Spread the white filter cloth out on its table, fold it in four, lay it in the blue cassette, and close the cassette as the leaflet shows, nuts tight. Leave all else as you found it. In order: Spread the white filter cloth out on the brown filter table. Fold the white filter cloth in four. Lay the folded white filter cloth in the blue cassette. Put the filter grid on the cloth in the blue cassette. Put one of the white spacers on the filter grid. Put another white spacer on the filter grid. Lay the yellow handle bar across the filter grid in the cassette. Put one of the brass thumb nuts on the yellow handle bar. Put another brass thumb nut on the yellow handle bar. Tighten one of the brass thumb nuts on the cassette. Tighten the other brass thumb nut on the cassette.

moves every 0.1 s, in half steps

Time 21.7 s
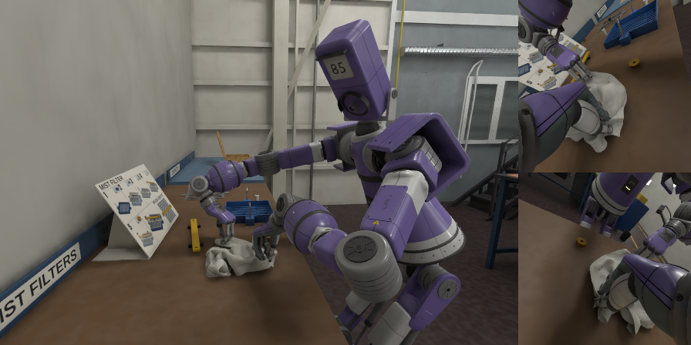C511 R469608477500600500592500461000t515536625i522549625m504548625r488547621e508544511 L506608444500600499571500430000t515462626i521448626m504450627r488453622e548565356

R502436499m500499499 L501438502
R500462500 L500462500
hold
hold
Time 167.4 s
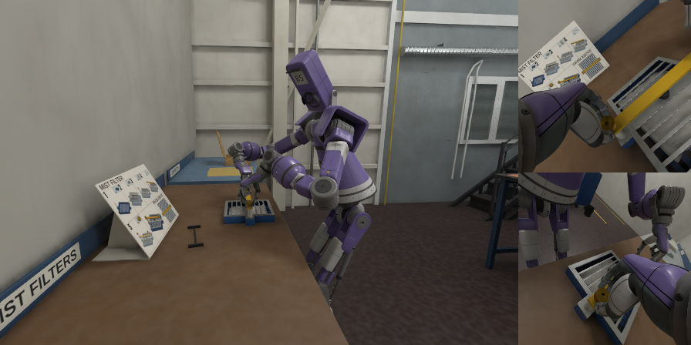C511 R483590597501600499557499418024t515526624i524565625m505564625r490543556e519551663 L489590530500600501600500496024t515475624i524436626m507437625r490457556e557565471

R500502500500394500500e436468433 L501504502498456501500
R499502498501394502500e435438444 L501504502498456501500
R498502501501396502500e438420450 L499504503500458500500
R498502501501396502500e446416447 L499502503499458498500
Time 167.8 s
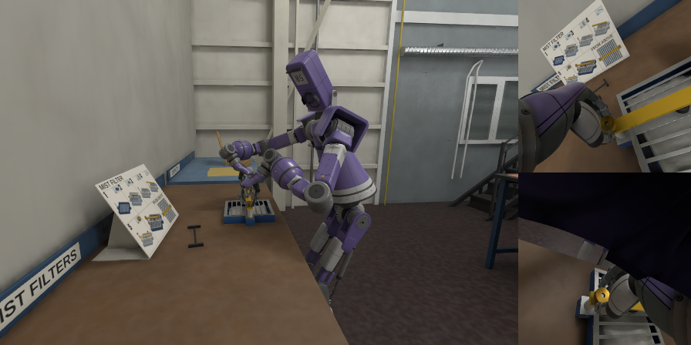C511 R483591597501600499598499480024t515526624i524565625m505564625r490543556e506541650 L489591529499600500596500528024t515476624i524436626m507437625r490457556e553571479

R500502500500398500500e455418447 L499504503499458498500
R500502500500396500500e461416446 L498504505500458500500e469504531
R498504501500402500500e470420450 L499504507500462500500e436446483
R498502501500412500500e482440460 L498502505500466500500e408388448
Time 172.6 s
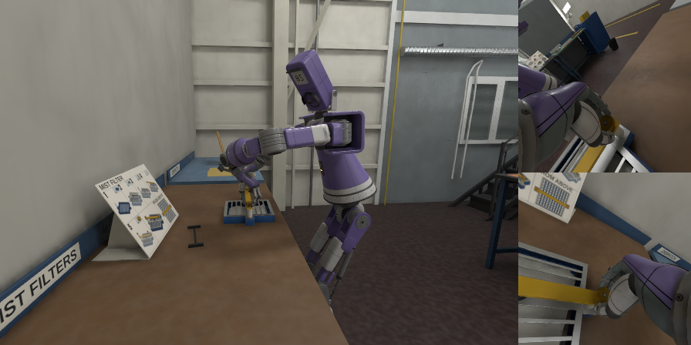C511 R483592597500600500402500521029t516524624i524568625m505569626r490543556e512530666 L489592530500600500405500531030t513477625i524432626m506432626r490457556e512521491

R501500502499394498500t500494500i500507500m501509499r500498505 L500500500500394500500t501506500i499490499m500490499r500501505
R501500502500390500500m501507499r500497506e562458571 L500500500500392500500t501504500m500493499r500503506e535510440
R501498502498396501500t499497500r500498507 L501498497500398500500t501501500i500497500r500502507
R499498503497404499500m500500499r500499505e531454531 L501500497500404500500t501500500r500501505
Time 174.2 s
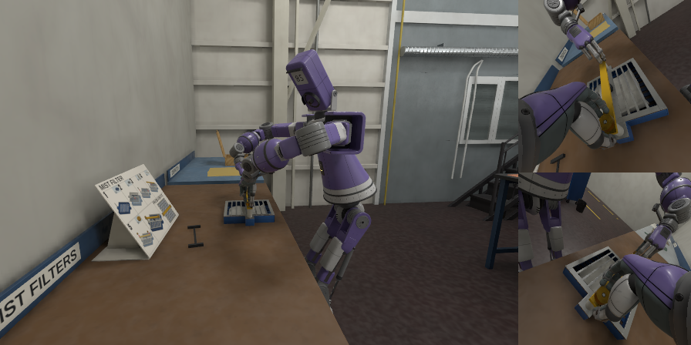C511 R482591597500600499547499412043t515518624i524575625m506575625r490540566e512518669 L489592529500600499537499407042t515482625i523424626m506425625r490460566e543516457

R500502500500436500500 L504500503502436499500
R500500500502434499500 L504500503500436500500
R499500498501432502500e464498442 L500500500500432500500
R499500498501428502500 L499500498500426500500
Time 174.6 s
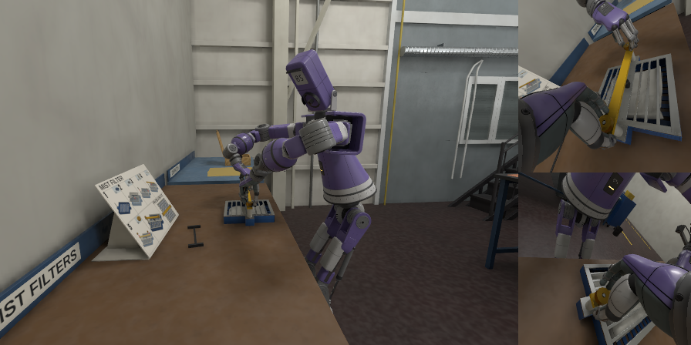C511 R483592597501600499582499443043t515518624i524575625m506575625r490540566e506519659 L490592530501600500574499433042t515482625i523424626m506425625r490460566e546516455

R499500498501420502500 L497500499500418500500
R500502500502406499500e469498428 L498500501498404501500e469536522
R500502500500396500500 L497500504499394503500
R497500499500392500500e476488431 L496498502499390503500e428536556
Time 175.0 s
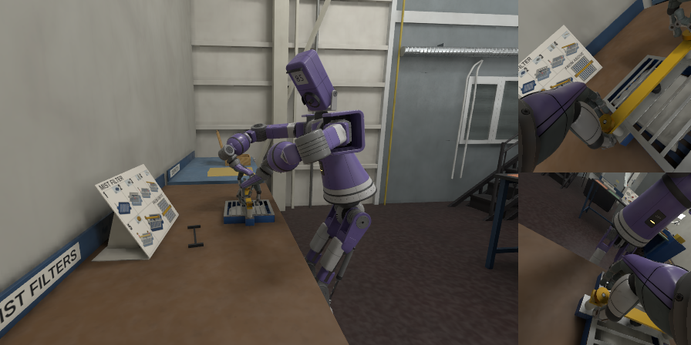C511 R482591597501600499600499503043t515518624i524575625m506575625r490540566e500519645 L489592530500600500600500491042t515482625i523424626m506425625r490460566e541523459

R500502500501390502500 L498500501500388500500
R500500500501390502500 L498500501497390499500e420536578
R500500500501416502500 L501500502497414499500
R499498498501454502500 L501500502497454499500
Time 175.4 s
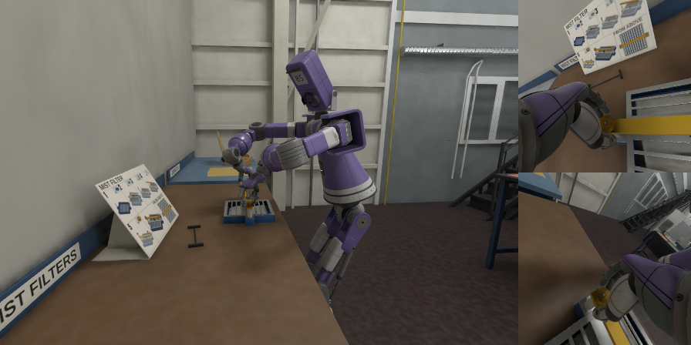C511 R482592597501600499573500568043t515518624i524575625m506575625r490540566e497517636 L489591530499600501581500559042t515482625i523424626m506425625r490460566e527530472

R500500500
L502502499497498499500
hold
hold
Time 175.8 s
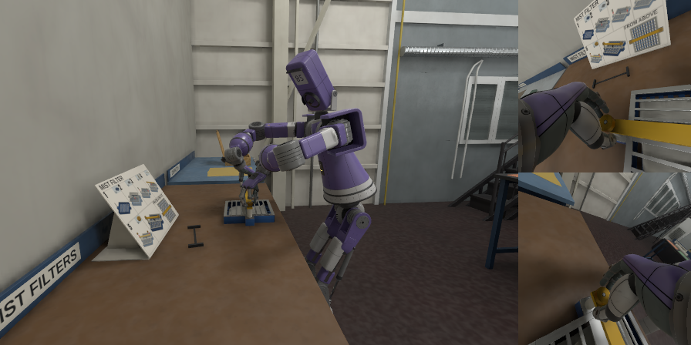C511 R482592597500600500569500573043t515518624i524575625m506575625r490540566e497516635 L489592530500600500576500565042t515482625i523424626m506425625r490460566e525531474

hold
R500500500500504500500t500506500i500494500m500494500 L500500500500504500500t500494500i500506500m500505500
R500500500500508500500t500512500i500489500m500489500 L500500500500508500500t500489500i500511500m500511500
R500500500500510500500t501511498i499495499m500495498r500500499 L500500500500510500500t501489498i500505499m500505499r500500499
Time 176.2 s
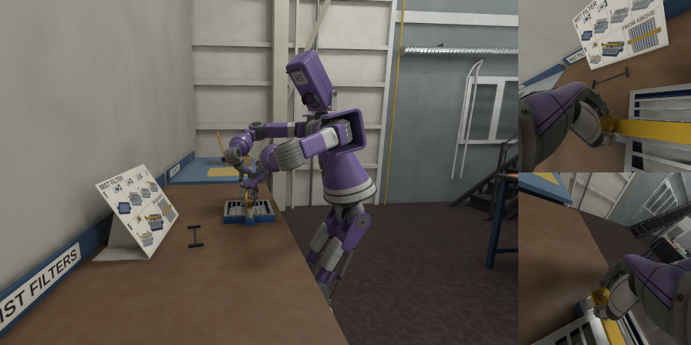C511 R482592597501600500571500571032t515523625i524570626m506570625r490540566e497517636 L489592530500600500578500563032t515477625i523430626m506430625r490460566e526531473

R500500500500510500500t500501500i499498500m500499500r500501500 L500500500500510500500t500499500i500502500m500501500r501500500
R500500500500512500500t501509498i499494499m500494498 L500500500500512500500t500494499i500505499m500504499
R500500500500516500500t502525492i498485496m499485496r500500498 L500498500500518500500t502477493i499514497m500513496r500500498
R500500500500534500500t505540482i497478492m499479491r500500497e502500508 L500500500502534499500t504462483i498521493m500519492r500500497
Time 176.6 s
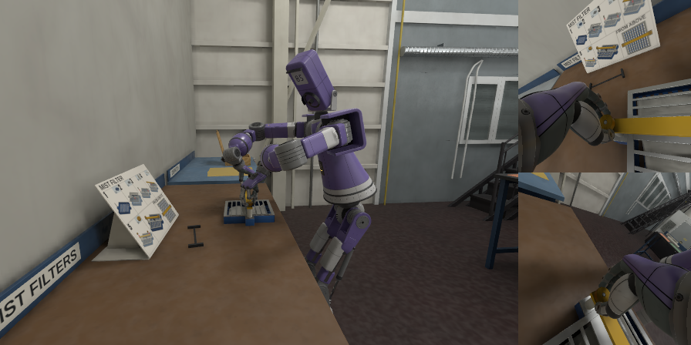C511 R482592597500600500576500564024t515527624i524567625m506567625r490541565e497517636 L489592530500600499583500555024t515472624i524433625m506433625r491460565e527530472

R500500500500556500500t506542479i497477491m499479490 L500500500502554499500t505458479i497523491m499521490
R500500500500580500500t506541480r500500497 L500498500500580500500t505460481i496522492m499521491r500500497e553466446
R500500500500596500500t505539481i497478492m499480491r500500497 L500498500500596500500t505463483i496520493m499519492r500500497
R501500502499604498500t504535485i497481494m499483493e519506560 L500500500502606499500t504467486i497518494m501516494
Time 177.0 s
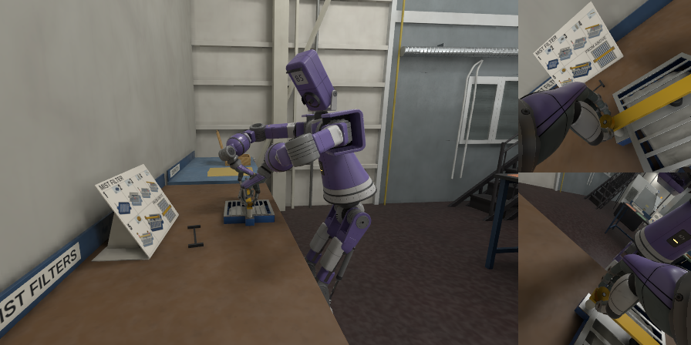C511 R482592597500600500598500518022t515529624i524566625m505565625r490541561e499519642 L489592530500600499600500507022t515471624i524434625m505434625r490460561e537525462

R501500502499602498500t503530488i498484495m500486494r500500497 L502500499502604499500t503472489i498515495m501513495r500500497
R501500502500596500500t502525491i499486496m501489496 L502500499502598499500t503477492i498512496m501511496e541460471
R501500502500588500500t502521494i498488497m501491497r500501497 L503500501502590499500t502482494i497510497m500509496r500499497e516452487
R501500502500578500500t502515496i498491498m501493498 L501500502503578501500t502487496i498508498m500507497
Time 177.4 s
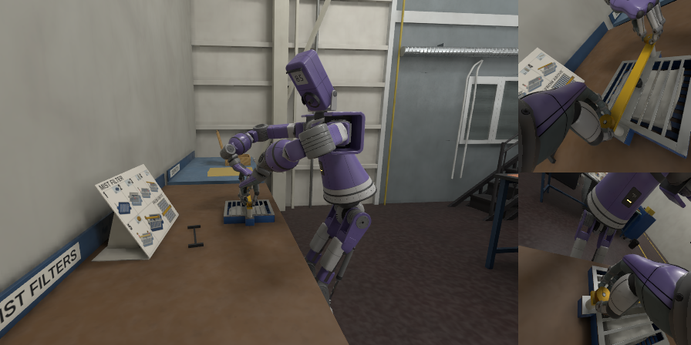C511 R482592597501600500588499452023t514528624i525566625m506566625r490541558e504520656 L489592530501600499582499442023t515471624i524433625m506433625r490459558e545516455

R501500502500568500500t502513496i498493498m500494498r500501498e532494553 L500500500503568501500
R501500502500562500500t502512497m500494498r500501499 L500500500500562500500t503481494i498511497m500510497r499499499
R501500502500558500500t502513497r500501499 L500500500500558500500t503474491i498514496m500513495e486494508
R501500502498564501500t503519494i498490497m500491497 L500500500500566500500t503469488i497518495m500516494r500498499e491536505
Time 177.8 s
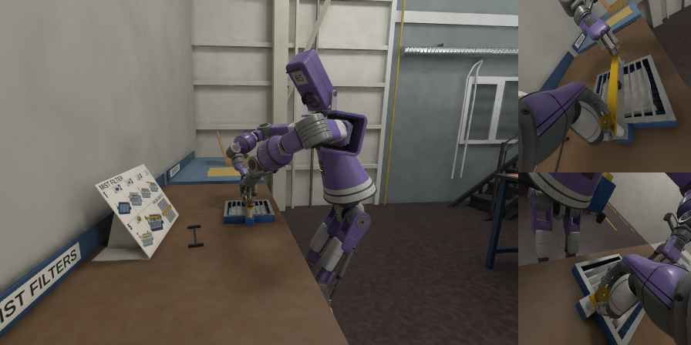C511 R482592597501600500557500418024t514527624i524566625m506566625r490543556e511519666 L489592529500600500548500412023t516472624i524433625m505434625r490458556e542511457

R501500502500574500500t504524492i498488496m500489496 L500500500500574500500t503468487i497518494m500515494e483554511
R500500500500578500500t504525491i498487496 L500498500500580500500t503470488i497517494m500514494
R500500500501580502500t505526491m500488495e536472540 L501500502500582500500t502472490i498516495m500513495
R501500502501580502500i498487496 L501500502500580500500t502475491i498515495m501512495
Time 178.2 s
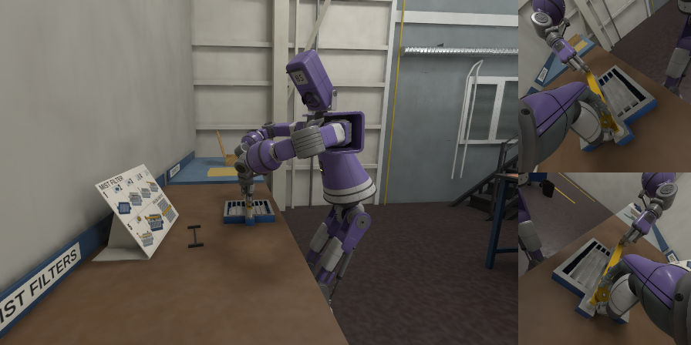C511 R482592597500600500507500400023t514528624i524566625m506566625r490543556e518515675 L489592529500600500496500400022t516472624i524434625m505434625r490457556e538519461

R503500501500574500500 L500498500500576500500t501477492i498513496m501510496
R503500501500566500500t504524492 L500500500500568500500t501480494i498511497m501509497
R503500501500560500500t504523492i497488496m500489496 L500500500500562500500t501481494i499510497m500509497e458500539
R504500500500560500500t504521493m500490496 L500500500498560501500t501483495m500508497
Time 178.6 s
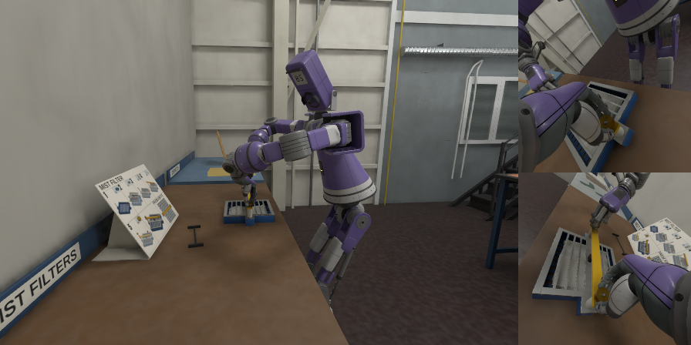C511 R483592597500600500460500408023t514528624i524566625m506566625r490543556e521509678 L489592530500600501449501414023t515472624i524434625m506434625r490456556e529522468

R504502498500566500500t504520494i498489497 L500500500497564499500i499509497
R502502499502574499500 L501500502497572499500t502482495i498510497
R500500500502582499500 L501500502500580500500t502478493i498512497m500510496e456498556
R500500500501592502500 L500500500500590500500t502475492m500511496e454488562
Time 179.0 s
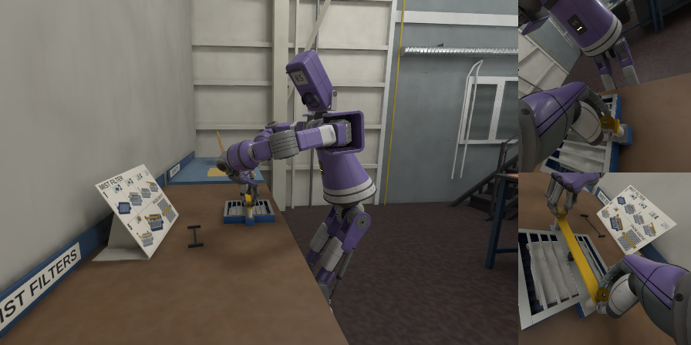C511 R483592597501600500421501439023t514528624i525566625m506566625r490543556e523517680 L489592530500600500414501449023t515473624i524434625m506434625r490456556e520522478

R500500500501602502500 L500500500498600501500i498513496
R499500498501606502500m499490497 L501500502498604501500t502477492i497512496m500510496e463486561
R499500498503606501500 L501500502500604500500t502478493
R501500497503608501500t504521494e437534409 L500500500500606500500e477480545
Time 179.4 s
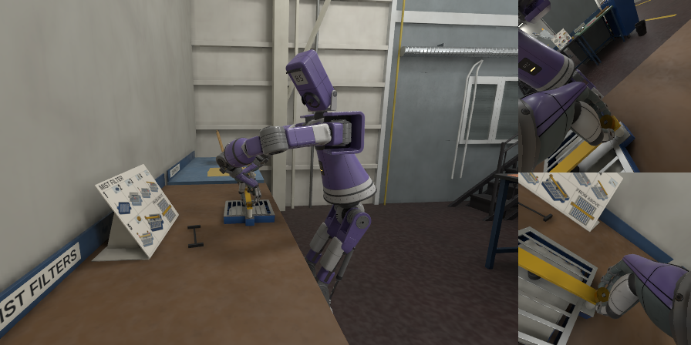C511 R483592597500600499400500507023t514527624i524565625m506565625r490543556e513525669 L489592530500600500402500519023t516472624i524434625m506434625r490456556e512520490

R501500497503594501500m500491497 L500500500498594501500
R501500497504556500500 L500500500498556501500
R499500498504522498500t505519494i498490497m500492497 Lt501477492
Rt505518495 L500500500500502500500
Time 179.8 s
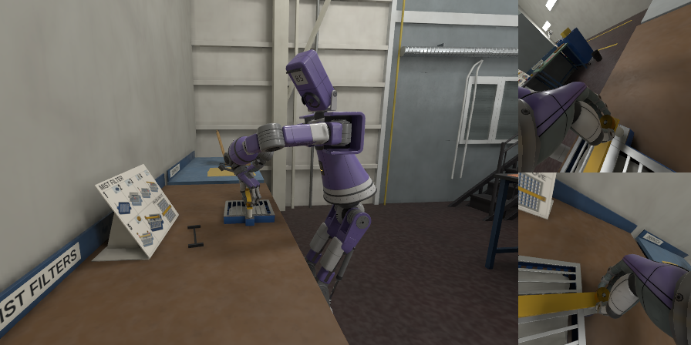C511 R483592597500600500413500549023t514527624i524566625m506566625r490543556e507529658 L489592530500600500419500559023t516472624i523434625m506434625r490456556e511517494

Ri498491497
Rt503512497i499494498m500495498 L500500500500498500500t500484496i499508498m500507498
R501500497500494500500t500503500i500498500m500499500 L498500501500494500500t500496499i500502499m500502499
R501500497500486500500t500499500i500501500m500501500 L497500499500486500500t500501500i500499500m500499500
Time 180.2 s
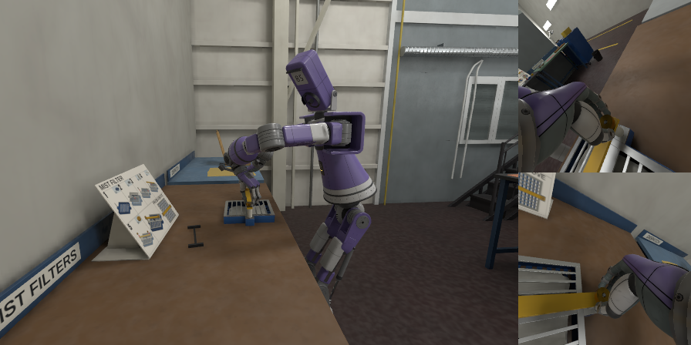C511 R483592597500600500412500548025t514527624i524566625m505566625r490543556e507529658 L489592530500600500418501557024t516473624i524433625m506434625r490456556e510518494

R501500497502470499500t500499500i500501500m500501500 L497500499500470500500t500502500i500499500m500499500
R499502498502450499500t500498500i500502500m500502500e520480537 L499500498500450500500t500502500i499499500m500499500
R500502500500424500500t500498500i500502500m500502500 L499500498500424500500t500503500i499498500m500498500
R501500502499404498500t500493500i500506500m500506500r500499502 L500500500501404502500t500507500i499494500m500494500r500501502e519508460
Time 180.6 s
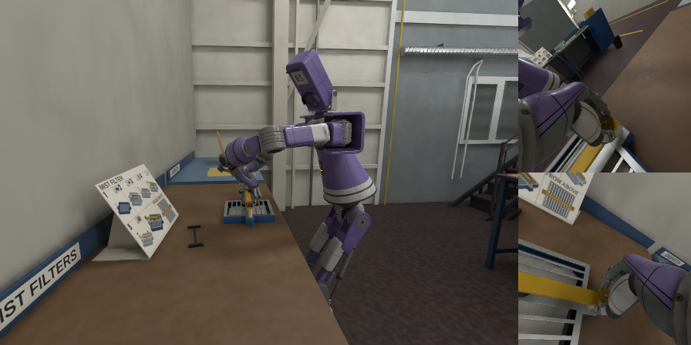C511 R483592596500600500401500515030t514524625i524569626m505569626r490543556e511525666 L488592530500600499403500526030t515475624i523430626m506430625r490456556e512520491

R502500504499394498500t501492500i500507500m501506500r500499505e561464578 L502500499500394500500i500492499m500492499r500501505
R499498503500390500500t501495500i499505500r500499505 L499498498500390500500i501495500m500495500r500501505
R499500503498390501500r500499506 L499500498500392500500i501499500r500501505e545506432
R499500503497396499500r500499505e523446521 L501500497501398502500r500501505
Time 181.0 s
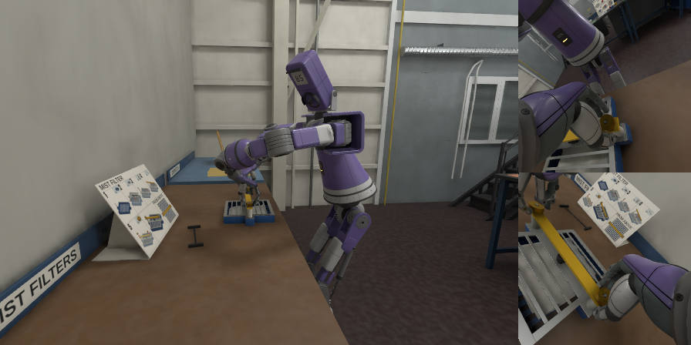C511 R483592596500600501417501444042t515518625i524575626m506575626r490541562e522518679 L488592530500600499411500454042t515481624i524424625m506424625r490458561e518521480

R496498502497416499500r500499504 L502500499503416501500m501501500r500501504
R496498500497434499500 L502500499503434501500r500501503
R496500502500446500500 L502502499502446499500
R495498503500448500500e489486488 L500498500500448500500e533492464
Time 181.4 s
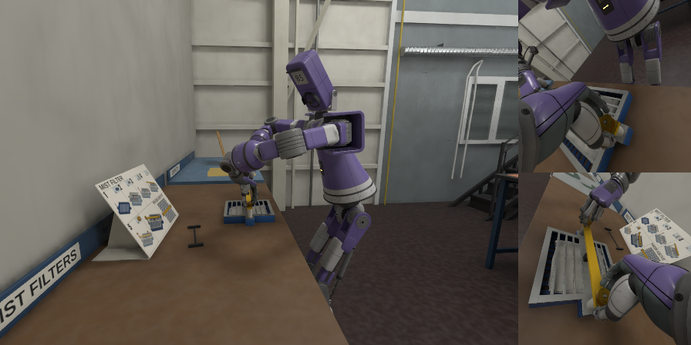C511 R483592597500600500455500411043t515518625i523575626m506575626r490540565e521508678 L489592530501600500446500416042t515481624i524425625m507425625r490459566e527521470

R496500502500444500500e494522497 L500500500500444500500
R500502500499440498500e498552501 L500500500501440502500
R500498500498436501500 L502498499501438502500
R500498500498430501500 L502498499501432502500
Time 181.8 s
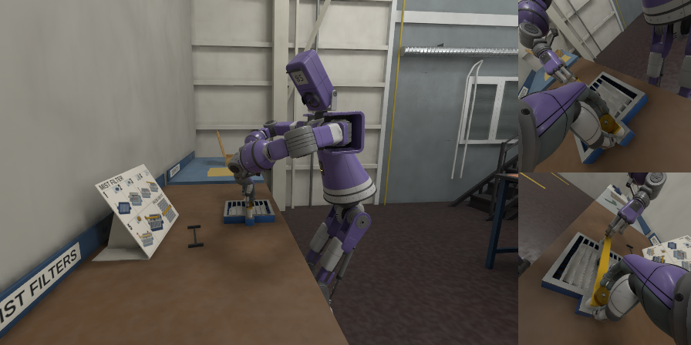C511 R483592597500600500489500401043t515518625i523575626m506575626r490540565e520515677 L489592530500600500479500402042t515481624i524425625m507425625r490459566e535519463

R499502498500420500500 L502502499500422500500e542478468
R499500498499414498500 L499502498500414500500e536462474
R499500498499422498500 L500498500503422501500
R500500500500430500500 L504498503503432501500e523482487
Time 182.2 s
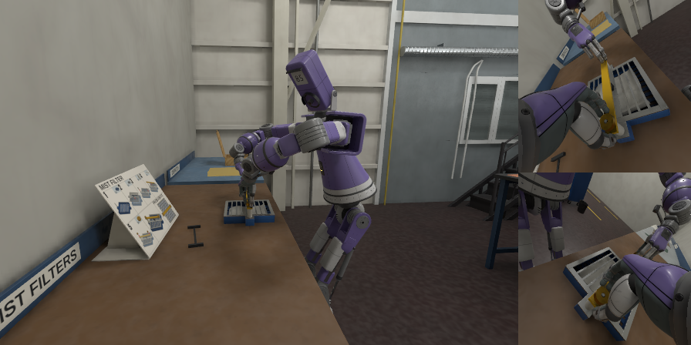C511 R482592597501600499549499413043t515518625i523575626m506575626r490540565e512520669 L489592529500600499539499408042t515481624i524425625m507425625r490459566e542513457

R500502500501436502500 L504500503502438499500
R499500498500436500500 L501500502500436500500
R499502498500432500500 L500500500500430500500
R498500501501428502500 L498500501500426500500
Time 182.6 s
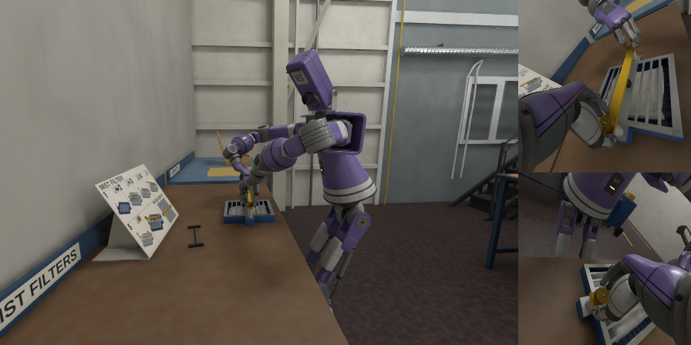C511 R482592597501600499583499444043t515518625i523575626m506575626r490540565e506522659 L489592530501600500576499434042t515481624i524425625m507425625r490459566e545515456

R500500500501418502500e467498436 L497500499500418500500
R499500498503406501500e466486425 L498500501498404501500
R499500498503396501500e469482423 L498500501499394503500
R499500498500392500500 L498498501499390503500
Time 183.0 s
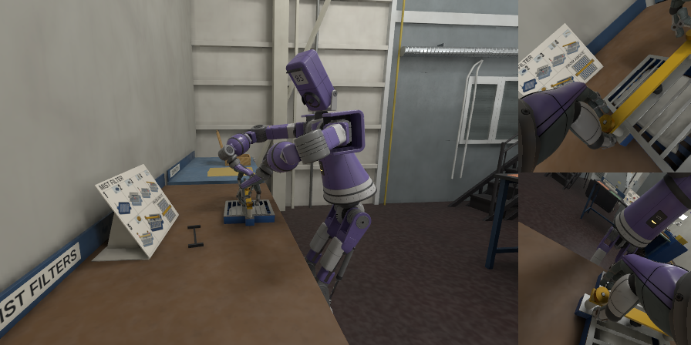C511 R483592596501600499600499505043t515518625i523575626m506575626r490540565e500520645 L489592530501600500600499493042t515481624i524425625m507425625r490459566e540523459

R500500500500390500500e482484442 L498500501498388501500e419538569
R500500500501392502500 L498500501497390499500
R500500500501418502500 L501500502497418499500
R500500500500458500500 L501500502497458499500
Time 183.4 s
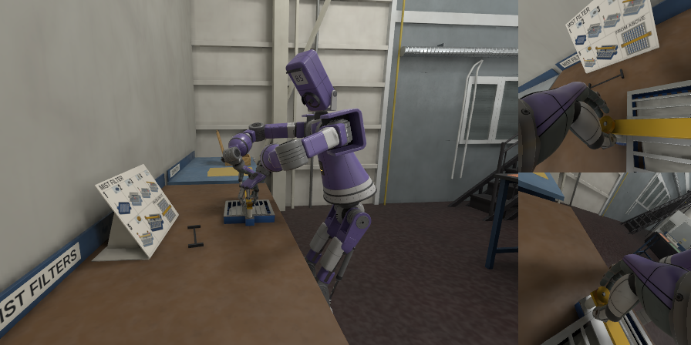C511 R483592596501600500572499569043t515518625i523575626m506575626r490540565e497518636 L489592530500600501580500561042t515481624i524425625m507425625r490459566e527531472

hold
hold
Rt500501500i500499500m500498500
R499500498500504500500t500507500i500493500m500494500 L500500500500504500500t500494500i500506500m500506500
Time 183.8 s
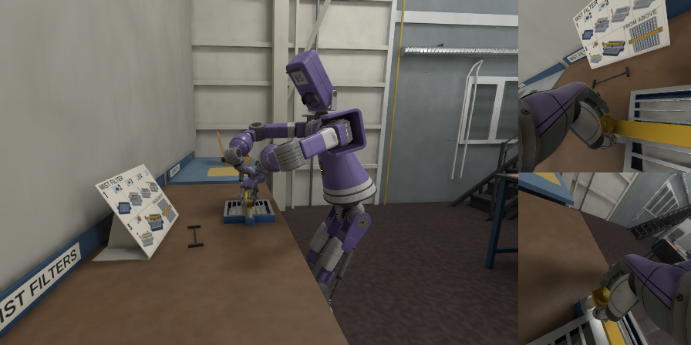C511 R482592596501600500569499573041t515518625i523575626m506574626r490540565e497517636 L489592530500600500577500564041t515481624i524425625m507425625r490459566e526532474

R500500500500508500500t500511500i500489500 L500500500500508500500t500489500i500511500m500511500
R500500500500510500500t500505500i500494500m500494500 L500500500500510500500t500489498i499505499m499505498r500500499
R500500500500512500500t500504500i500499500m500494500 L500500500500510500500t499500500i500501500m500501500r500500501
R499500498500512500500t501507498i499494498m500496498 L500500500500512500500t500494499i499504499m500504499
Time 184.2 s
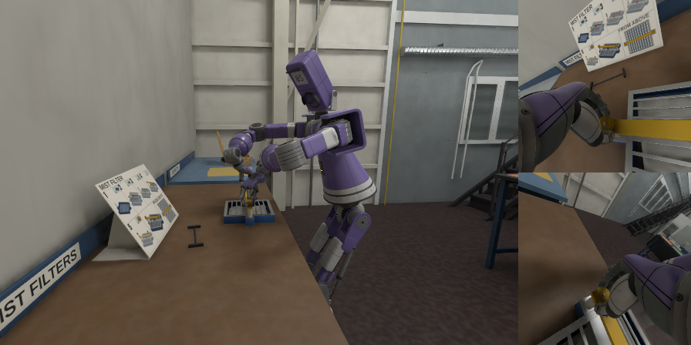C511 R483592597501600500574499567028t515526625i524569626m506568626r490540565e497518636 L489592530500600500581500559028t515475624i524431625m506431625r490460566e526531473

R499502498500516500500t502524492i498486496m500489495r500500498 L499500498500518500500t502477493i499513497m500513496r500500498e508486489
R500502500501534502500t503532487i498481494m499484492r500500497e502500508 L500502500500534500500t504462484i498520494m499520492
R500500500500554500500t503528489i498483495m499485494 L500500500500554500500t505458479i497522492m499521490r500500497
R500500500500580500500r500500497 L499500498500578500500t505458479m499521490r500500497
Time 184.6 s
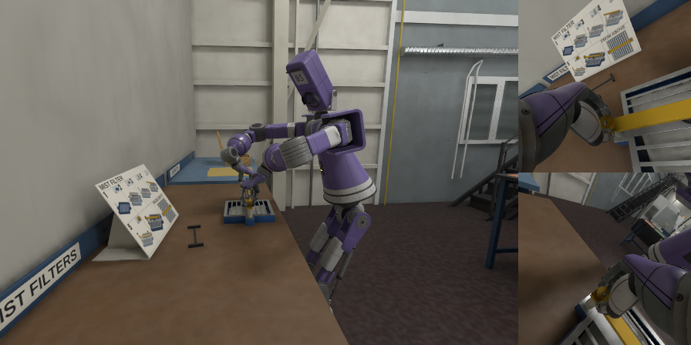C511 R482592597501600500590499544023t514529624i525567625m505567625r490540563e498519638 L489592530500600500594500534022t516472624i524435625m507434624r490459563e530528468

R500500500500596500500t504526490m500487495r500500497e513510548 L499500498502596499500t504460481m499520491r500500497
R500500500500606500500t504524492i497485496m500489496 L501500497502606499500t504463484i498518494m498518493r500500497e573462442
R500500500500604500500t503522493i497487496m500490497r500501497 L501500497502604499500t503468487i498515495m498516494r500500497
R500500500500596500500t503519494i497488497m500492497 L501502497500598500500t502474490i498513496m499513495
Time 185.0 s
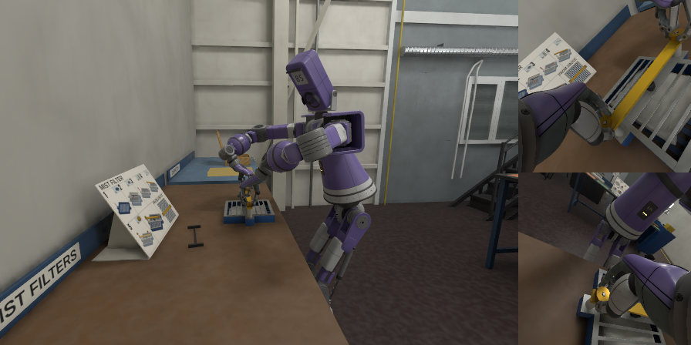C511 R482592597500600500596500473023t515528624i524567626m505566625r490541559e501520649 L489592530501600499593499463022t516472624i524435625m505434625r490459559e543521457

R500500500500586500500t502517495i498489497m501493498r500501497e531500565 L500502500502588499500t500479493i498510497m500510496r500499497e515454490
R500500500500580500500t502515496i498490497m501494498 L499502498502580499500t499484495i499508498m501508497
R500500500498568501500t502514496i498491497m501495498r500501498 L499500498502568499500t499485495e482450510
R500500500498560501500m500495498e529494548 L498500496500560500500r500499499
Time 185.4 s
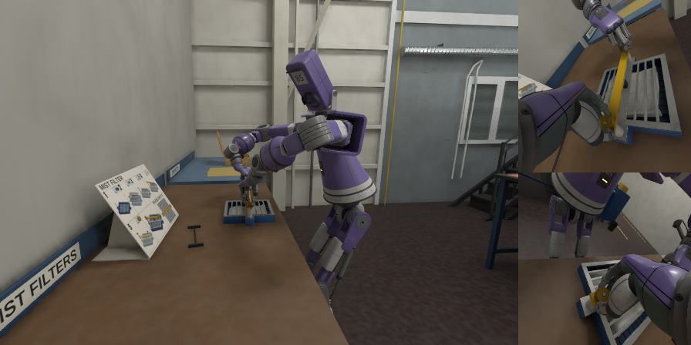C511 R482592597500600500569500428024t515527624i524566625m506566625r490542556e508520662 L489592530501600500561499420023t516473624i524435625m506434625r490458557e544512456

R500500500500560500500t502517495i498490497m500494498r500501499 L496500497500560500500t500481495i498509498m500510497e486498508
R500500500500564500500t503521493i498489497m500492497 L496502497500564500500t501472491i497514496m499514495e493542504
R502500499500572500500t503524492i498487496m500491496 L499502498500574500500t502467487i497516494m499516493r499499500
R500500500500578500500 L499500498500582500500t501470488i497516495m500514494
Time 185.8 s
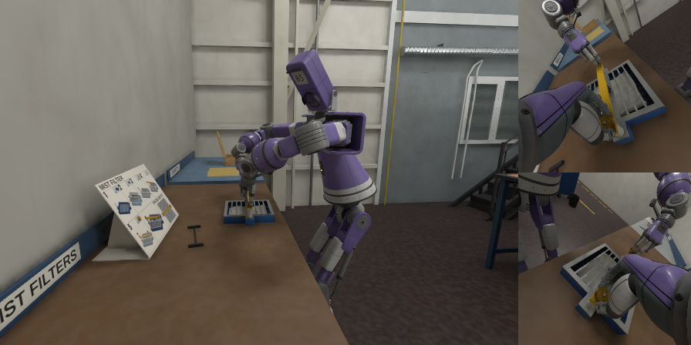C511 R483592597500600500534500406024t514527624i524566625m506566625r490543556e514518671 L489592529500600500525500403022t517472624i524434625m505434625r490457556e541516458

R500500500500580500500t504527490i498486496m499490496 L497500499502582499500t500473490i498515496
R500500500500580500500t505530488i497484495m499488495e532472533 L497500499502580499500t499475491i498513496m500512495
R500500500498574501500t506533486i497482494m500486495 L498500501500576500500t499477492i498513496m500511496
R501500497498568501500t506532487 L498502501498570501500t498481494i498510497m500510497r500500499
